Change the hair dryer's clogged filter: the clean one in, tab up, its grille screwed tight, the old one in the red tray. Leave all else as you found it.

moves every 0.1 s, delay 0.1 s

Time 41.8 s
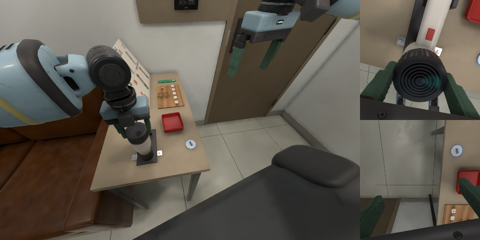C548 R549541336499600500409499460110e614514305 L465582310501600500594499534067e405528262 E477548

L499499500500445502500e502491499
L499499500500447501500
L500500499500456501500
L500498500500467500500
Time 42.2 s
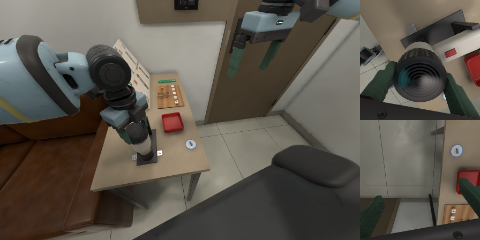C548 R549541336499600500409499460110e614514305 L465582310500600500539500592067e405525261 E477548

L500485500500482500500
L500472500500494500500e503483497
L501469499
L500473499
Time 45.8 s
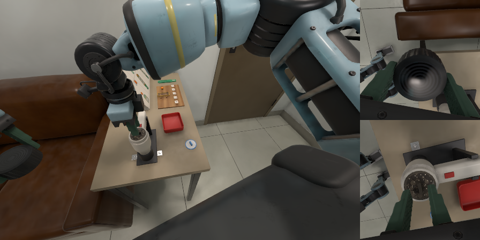C548 R465578311500600500483500598025e540507315 L409567279500600500508500600067e371524213 E477548

R500510500
R500506500500500500476
hold
hold
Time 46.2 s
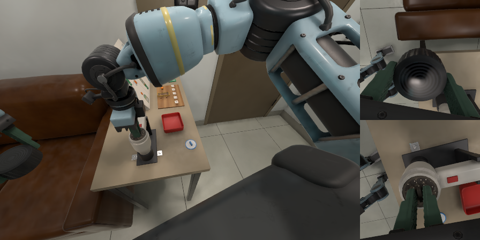C548 R465582311500600500483500599006e540509316 L409567279500600500508500600067e371524213 E477548

R500500500
R500498500
R502487504500502500500
R506476510501506500500
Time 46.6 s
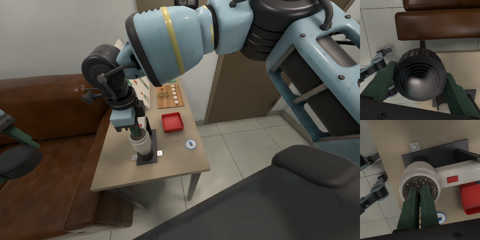C548 R465581311500600500484501599005e540509316 L409567279500600500508500600067e371524213 E477548

R514481524501515500500
R522493537500523500500
R526504543499527500500e522500505
R525511542500528500500e519503505
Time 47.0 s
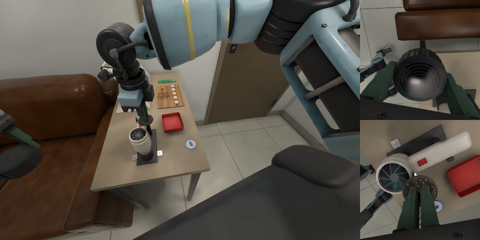C548 R472575323500600500510500600005e546506317 L409567279500600500508500600067e371524213 E477548

R522520538501528500500e515509507
R520529534501529500500e511513508
R518536531500528500500e507516508 L500500500
R517539528500527500500
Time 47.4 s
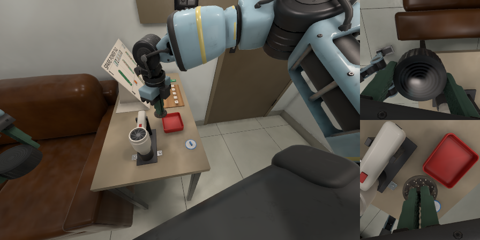C548 R481585339500600500551500586005e553510320 L409567279500600500508500600067e371524213 E477548

R516540526500526500500
R515537525501525500500
R512530520501520500500
R508521514500514500500
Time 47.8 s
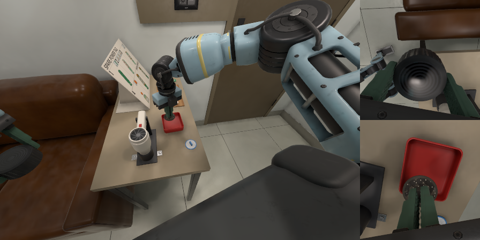C548 R488601351500600500580500560005e555519323 L409567279500600500508500600067e371524213 E477548

R504511507500508500500
R501503502
hold
hold
R500511500
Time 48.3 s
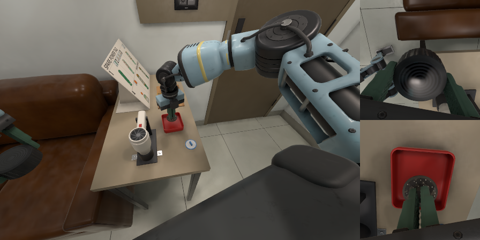C548 R490606354500600500586500551005e555522324 L409567279500600500508500600067e371524213 E477548

R500523500
R500525500
R500521500
R500515500
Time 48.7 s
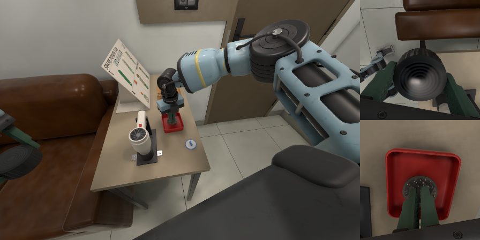C548 R490613354500600500586500552005e554526325 L409567279500600500508500600067e371524213 E477548

R500509500500500500521
hold
R500501499
hold
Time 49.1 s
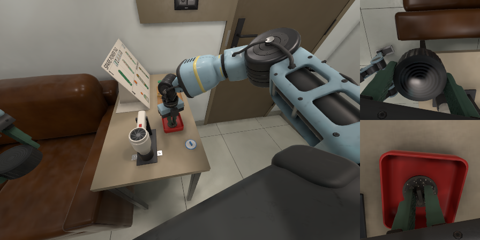C548 R490618354500600500586500552022e553529326 L409567279500600500508500600067e371524213 E477548

R500498500
R500485500
R502472497500500500518
R511469485
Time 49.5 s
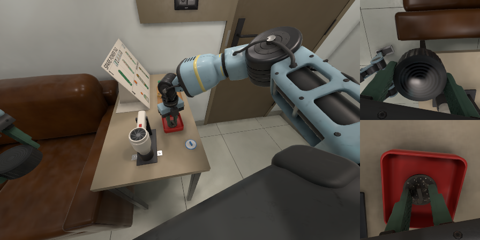C548 R490615354500600500586500552026e554527325 L409567279500600500508500600067e371524213 E477548

R521475472e533480497
R527488465500501500500e538490498
R530499462
R530503459e535499497
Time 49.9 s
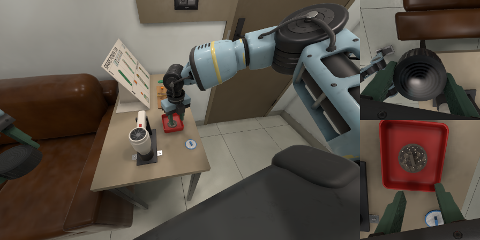C548 R497605343500600500586500551044e566519324 L409567279500600500508500600067e371524213 E477548

R529502460499501500500e536505497
R525503467e527502496
R518503476e517498496
R509501487e508499498
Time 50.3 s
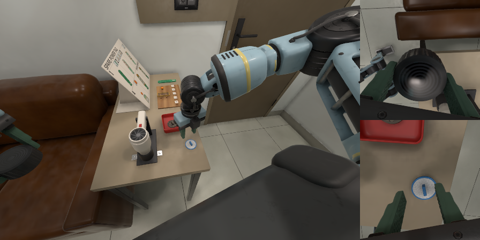C548 R510606327499600500587500550044e580520323 L409567279500600500508500600067e371524213 E477548

hold
hold
hold
R500512501500503500480
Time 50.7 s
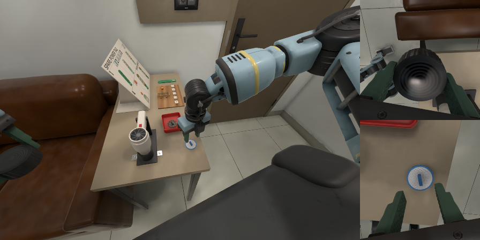C548 R512607324500600500587500550044e583519322 L409567279500600500508500600067e371524213 E477548

R500523502500505500500e497517505
R500526501500504500500e499525506
R500522501500503500500
R499514501
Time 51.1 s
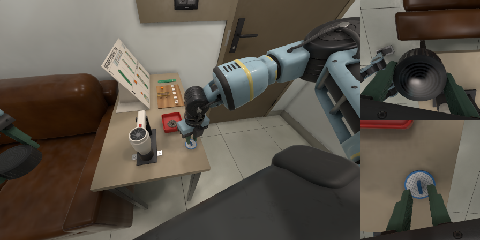C548 R513614324500600500589500546024e582525324 L409567279500600500508500600067e371524213 E477548

R500508500
R500503500
hold
hold
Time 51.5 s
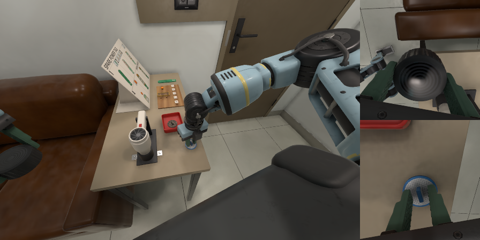C548 R512619325500600500590500544024e581528325 L409567279500600500508500600067e371524213 E477548

R500500500500500500476
hold
hold
hold
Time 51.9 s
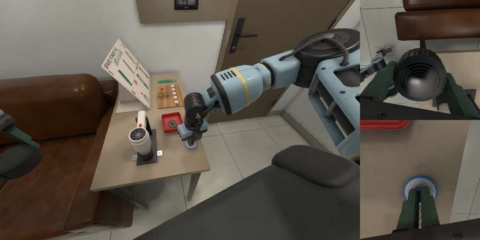C548 R512619325500600500590500544005e581528325 L409567279500600500508500600067e371524213 E477548

hold
hold
R499492499
R498479499
R493467499
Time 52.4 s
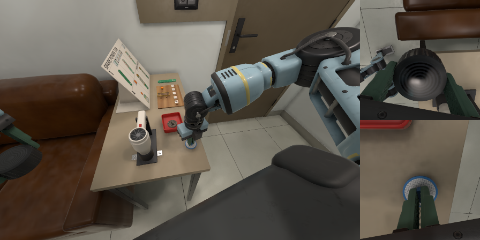C548 R512616324500600500590500544005e581528324 L409567279500600500508500600067e371524213 E477548

R486460496
R480458494e486475496
R477458494e482476496
R476458494
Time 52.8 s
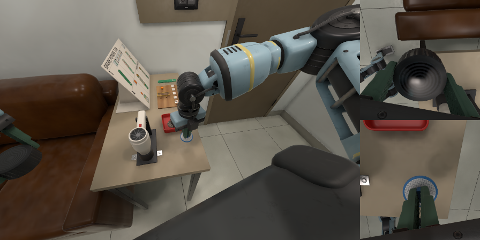C548 R505598322500600500590500544005e579519323 L409567279500600500508500600067e371524213 E477548

R476459494500500500500
R475460494
R472462493
R466469491
